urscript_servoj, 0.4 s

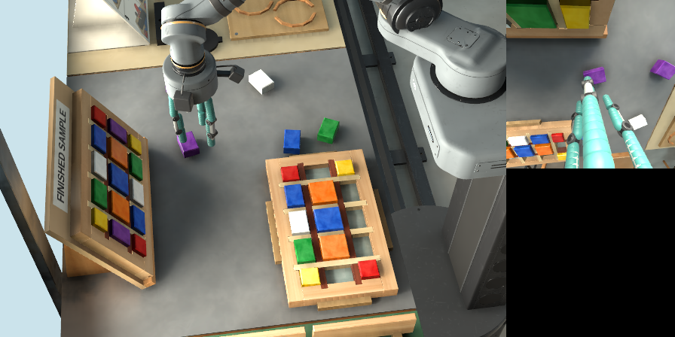R joints 46 -57 46 77 -19 68 -49, 602 -22 64, -1 0 -100, 67 -74 -1, 53. Torso joints 762. Base. Camera 590 1051 1351, -5 -60 -80, -99 12 -2
servoj([0.7982, -1.0028, 0.7968, 1.3414, -0.3259, 1.1941, -0.8590])
rq_move(149)
set_torso([0.762])
set_base([0.000, 0.000, 0.0000])

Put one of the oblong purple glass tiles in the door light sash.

servoj([0.7758, -0.9390, 0.8510, 1.2806, -0.3327, 1.1910, -0.9063])
